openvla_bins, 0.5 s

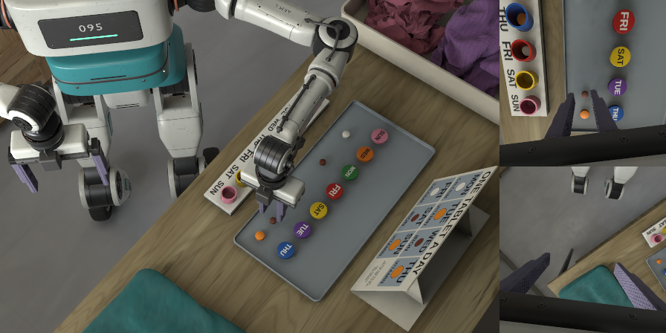R -350 28 1457, 3 48 88, 99 -11 3, 128. L 51 100 1674, 3 47 88, 87 42 -25, 32. Base. Camera 1562, -3 -48 -88

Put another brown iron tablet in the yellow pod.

128 128 128 128 128 128 255 129 133 133 128 128 128 64 128 128 128
